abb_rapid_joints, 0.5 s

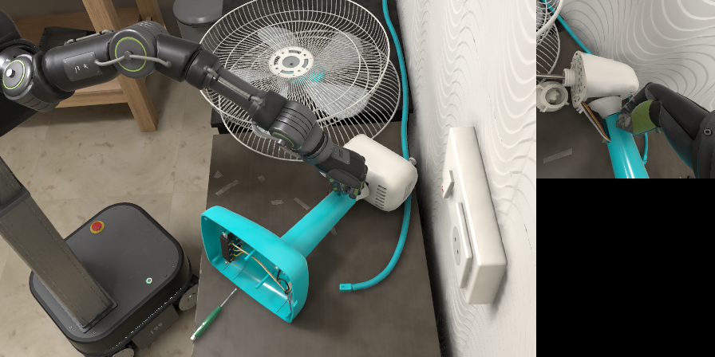R joints 120 40 -52 53 49 -38 -37, 396 -662 103, -12 5 -99, 68 -72 -12, 3, tips 16 36 113, 20 62 112, 7 50 69, -12 46 62, -26 44 57. Torso joints 708. Camera -128 -1172 1102, 34 51 -79, 72 -69 -13
MoveAbsJ [119.8,40.3,-52.4,53.3,48.7,-38.5,-36.8], vmax, fine, tool0;
g_MoveTo 3.3;
Set_thumb [15.8,36.3,113.3];
Set_index [19.7,61.6,112.1];
Set_middle [6.5,49.9,68.9];
Set_ring [-12.1,46.2,62.3];
Set_little [-26.1,44.0,57.0];
Set_torso [708.3];

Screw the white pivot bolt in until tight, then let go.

MoveAbsJ [106.9,27.8,-63.4,56.3,50.8,-39.0,0.1], vmax, fine, tool0;
g_MoveTo 0.0;
Set_thumb [19.0,51.1,108.1];
Set_index [20.8,53.1,109.6];
Set_middle [6.5,49.9,64.6];
Set_ring [-12.1,46.2,58.6];
Set_little [-25.1,44.0,53.3];
